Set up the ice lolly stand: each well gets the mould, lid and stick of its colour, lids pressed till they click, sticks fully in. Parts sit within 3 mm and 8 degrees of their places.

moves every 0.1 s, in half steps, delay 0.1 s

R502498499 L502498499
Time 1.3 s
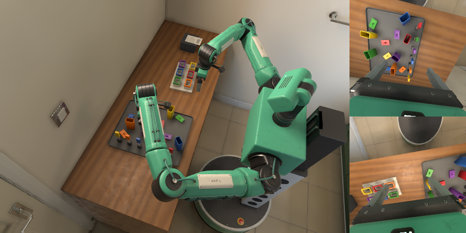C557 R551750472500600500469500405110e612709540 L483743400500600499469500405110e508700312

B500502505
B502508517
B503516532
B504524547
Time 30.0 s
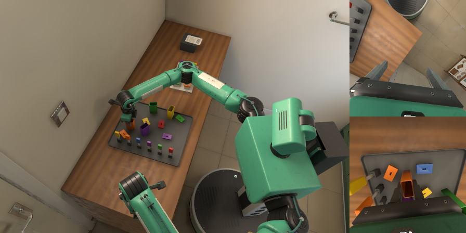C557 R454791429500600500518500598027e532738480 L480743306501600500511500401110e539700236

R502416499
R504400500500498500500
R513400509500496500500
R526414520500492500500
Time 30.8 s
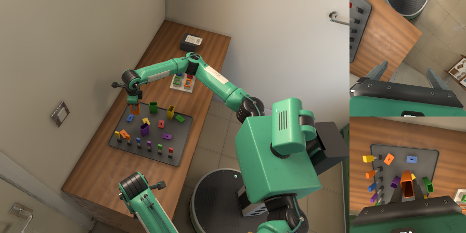C557 R464763439500600500499500600027e539729487 L480743306501600500511500401110e539700236

R580496574500462500500e578496557
R579494572500460500500
R578494570500460500500
R578496570499462498500
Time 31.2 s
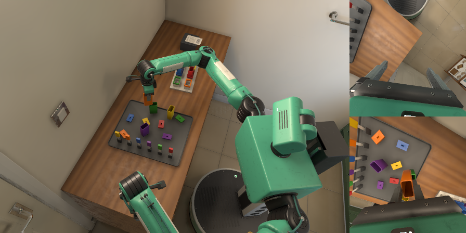C557 R481762455499600500471500596027e557728500 L480743307501600500511500401110e539700236

R579496572499462498500
R578494575500462500500
R579494572500462500500
R578494570501462497500
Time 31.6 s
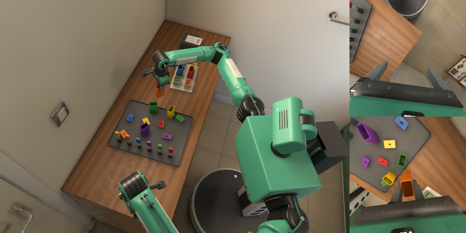C557 R497762471499600500445500584027e577728508 L480743307501600500511500401110e539700236

R579494572501462497500
R577494573500462500500
R577494573500462500500
R578494570500462500500e589500504
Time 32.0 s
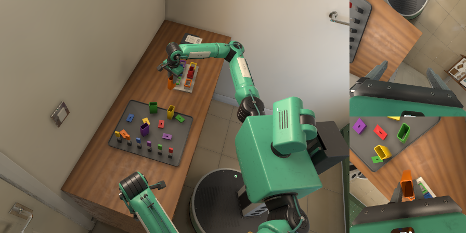C557 R514761486500600500424500565027e598727512 L480743307501600500511500401110e539700236

R578496570500462500500e587506499
R576496571500460500500e582506494
R573500569500460500500e576500491
R567508562502464499500e569502490
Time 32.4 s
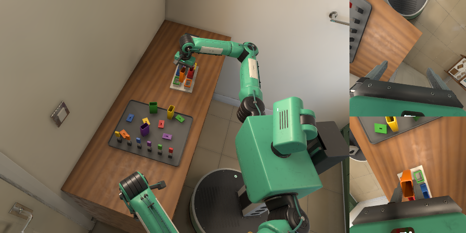C557 R530761502500600500408500540027e618728512 L480743306501600500511500401110e539700236

R552532545502474499500
R535552529500486500500
R518554513
R506544504
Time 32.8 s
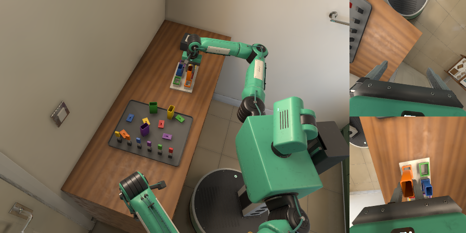C557 R540769511500600500403500525027e631728509 L480743306501600500511500401110e539700236

R502526499
R501510497
hold
hold
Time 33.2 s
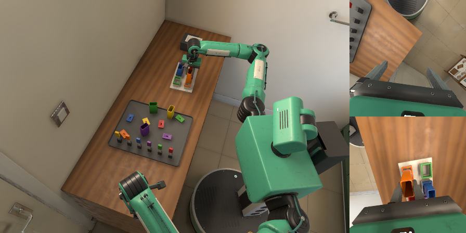C557 R540774511500600500403500525027e633727509 L480743307501600500511500401110e539700236

hold
R502512499
R502526499e496508502
R502530499
R502526499
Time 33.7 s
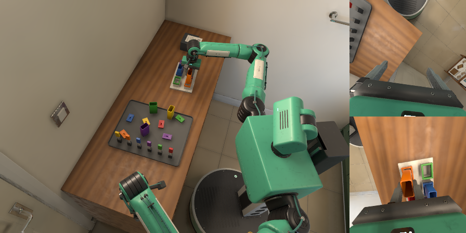C557 R540777511500600500403500525027e633728509 L480743306501600500511500401110e539700236

R504530498
R504536498
R502534499
R502526499500498500500
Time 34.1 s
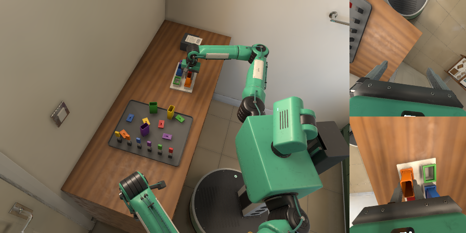C557 R540785511500600500403500525027e633728509 L480743307501600500511500401110e539700236

R501516497
R501508497
hold
hold
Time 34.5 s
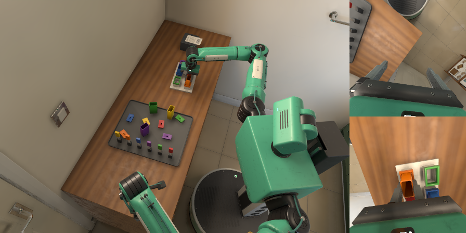C557 R540789511500600500403500524027e632727509 L480743306501600500511500401110e539700236

hold
R504502498500500500513
hold
hold
hold
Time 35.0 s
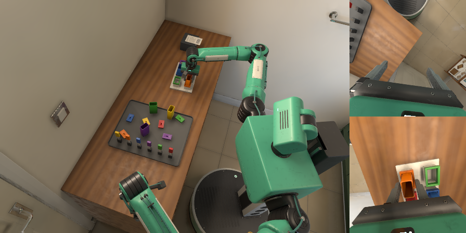C557 R540790511500600500403500524040e632727509 L480743307501600500511500401110e539700236

R502482499
R502460499
R498440492e492506502
R494426479500502500500e486510503
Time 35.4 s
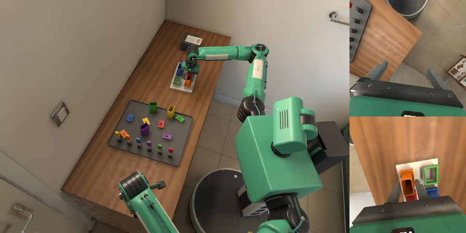C557 R540786511500600500403500524040e633727509 L480743307501600500511500401110e539700236

R483434457500504500500
R472458431500506500500
R462480412500508500500
R458494404500508500500
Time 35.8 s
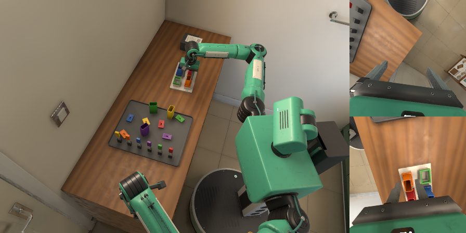C557 R536774503500600500404500526040e628728510 L480743306501600500511500401110e539700236

R456498399500508500500
R458500398500508500500
R458498398500508500500
R458498400498508501500
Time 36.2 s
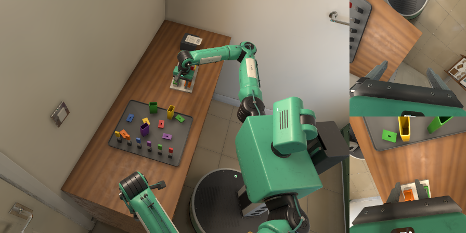C557 R526773482500600501405500532040e613727512 L480743307501600500511500401110e539700236

R458498400498508501500
R458498404500508500500
R464504415500508500503
R473514433
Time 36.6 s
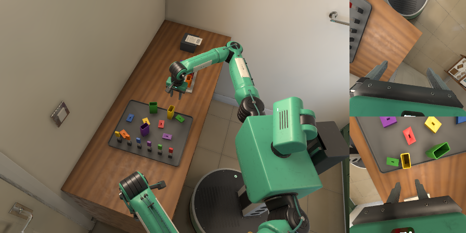C557 R516773461500600500408500538040e593728512 L480743307501600500511500401110e539700236

R485526456498504501500
R495534476
R500530491
R501516497
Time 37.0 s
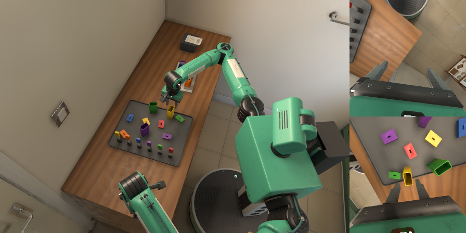C557 R512779451500600500409500541043e583730510 L480743307501600500511500401110e539700236

R502504499
R502500499
hold
hold
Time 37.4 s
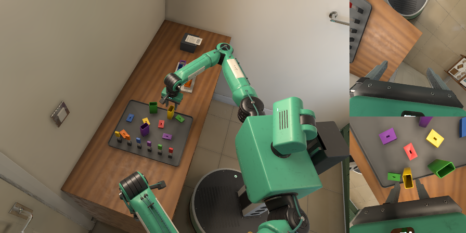C557 R512781451500600500409500541043e583730510 L480743306501600500511500401110e539700236

R502518499
R502540499503500501500
R502546499
R501538497
